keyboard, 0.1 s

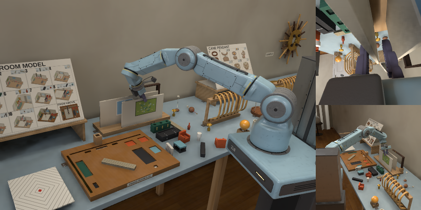R -35 561 1344, 38 88 28, -58 0 81, 22. Base. Camera 702, 3 40 92, 100 -7 0

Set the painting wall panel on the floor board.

-
